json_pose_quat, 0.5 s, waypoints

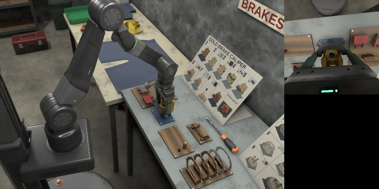R 534 86 85, 1 0 -100, -17 98 0, 99. Base. Camera 196 -799 970, 19 73 -66, 97 -23 2
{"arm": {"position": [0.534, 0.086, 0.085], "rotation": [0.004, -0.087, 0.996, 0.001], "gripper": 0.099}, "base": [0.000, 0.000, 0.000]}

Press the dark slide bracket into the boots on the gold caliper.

{"arm": {"rotation": [-0.002, -0.092, 0.996, 0.000], "gripper": 0.110}}
